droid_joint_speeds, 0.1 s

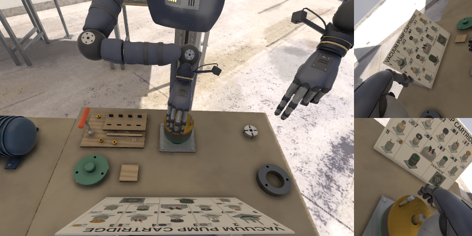R joints 58 6 -98 108 21 -97 96, 389 85 953, -1 -3 -100, 100 8 -1, 96, tips 14 -9 122, 20 121 113, 3 122 115, -14 120 114, -27 113 96. L joints 20 107 -29 125 97 -37 3, 421 370 1150, 0 0 -100, -91 42 0, 96, tips 15 12 123, 24 -105 124, 6 -106 126, -10 -40 66, -21 -39 60. Torso joints 837. Base. Camera 864 145 1490, -65 -11 -75, -23 97 6

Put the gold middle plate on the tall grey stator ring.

[0.21, -0.03, 0.10, 0.18, 0.24, -0.19, 0.03, 0.00, 0.030, -0.088, -0.037, 0.000, 0.000, 0.000, 0.000, 0.003, -0.010, 0.010, 0.029, -0.019, -0.005, 0.038, -0.043, 0.00, 0.00, -0.02, 0.00, -0.01, 0.02, 0.00, 0.00, 0.000, 0.000, 0.000, 0.000, 0.000, 0.000, 0.000, 0.000, 0.000, 0.000, 0.000, 0.000, 0.000, 0.000, 0.000, 0.006, 0.000, 0.000, 0.00]
